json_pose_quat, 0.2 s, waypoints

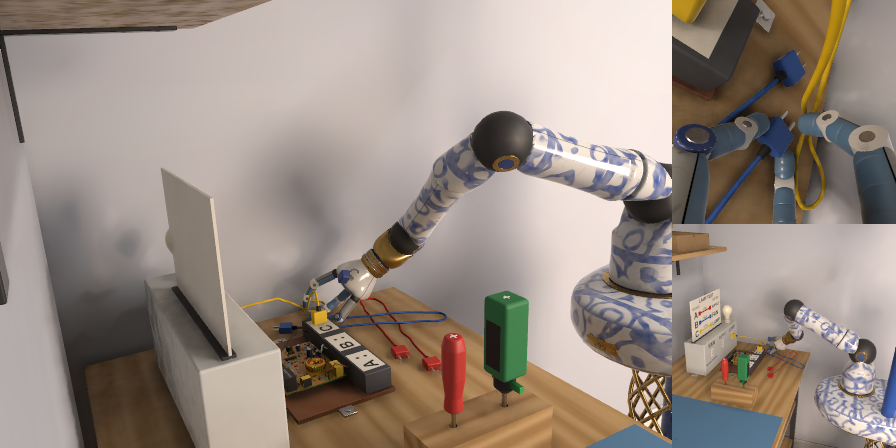R 573 -390 22, 70 -35 -62, -10 -91 40, 30, tips 0 -23 147, 19 11 147, -21 13 148. Base. Camera 1015 659 520, -42 -87 -26, -89 45 -6
{"arm": {"position": [0.573, -0.390, 0.022], "rotation": [0.209, 0.899, 0.034, 0.384], "gripper": 0.030, "thumb": [0.000, -0.023, 0.147], "index": [0.019, 0.011, 0.147], "middle": [-0.021, 0.013, 0.148]}, "base": [0.000, 0.000, 0.000]}

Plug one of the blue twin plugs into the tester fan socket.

{"arm": {"rotation": [0.210, 0.899, 0.034, 0.383], "gripper": 0.000, "thumb": [0.000, -0.009, 0.141], "index": [0.003, 0.002, 0.138], "middle": [-0.003, 0.001, 0.138]}}
